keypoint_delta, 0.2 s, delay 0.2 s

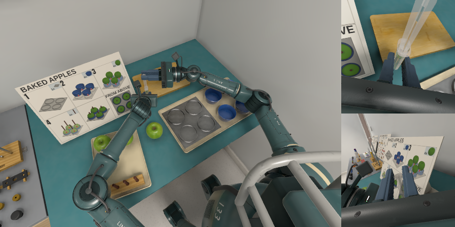R -102 530 499, -100 0 -6, -6 0 100, 17. L -101 657 495, 1 59 81, 100 -1 0, 15. Base. Camera 774, 2 86 51, 100 -2 0

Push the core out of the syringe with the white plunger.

R500540500499501516501500483 L500500500485500500515500500 B500500500
